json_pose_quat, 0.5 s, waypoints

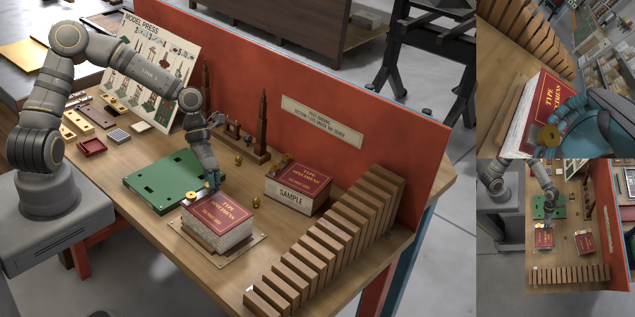R 375 -239 980, 0 0 -100, -38 -93 0, 30, tips 13 18 104, 18 61 105, 3 60 104. Base. Camera -235 -949 1765, 56 57 -60, 72 -69 3
{"arm": {"position": [0.375, -0.239, 0.980], "rotation": [0.002, -0.981, 0.192, -0.001], "gripper": 0.030, "thumb": [0.013, 0.018, 0.104], "index": [0.018, 0.061, 0.105], "middle": [0.003, 0.060, 0.104]}, "base": [0.000, 0.000, 0.000]}

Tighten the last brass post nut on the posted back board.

{"arm": {"position": [0.375, -0.238, 0.978], "rotation": [0.003, -0.951, -0.309, 0.001], "gripper": 0.031, "middle": [0.003, 0.061, 0.105]}}
